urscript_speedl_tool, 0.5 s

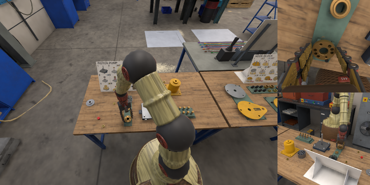R -90 851 391, 10 96 -25, 93 0 38, 57. Base. Camera 1733, 0 79 61, 100 0 0

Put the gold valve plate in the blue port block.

speedl(in_tool([-0.018, 0.023, -0.067, 0.03, 0.00, 0.12]), a=5)
rq_move(164)
set_base([0.000, 0.000, 0.000])
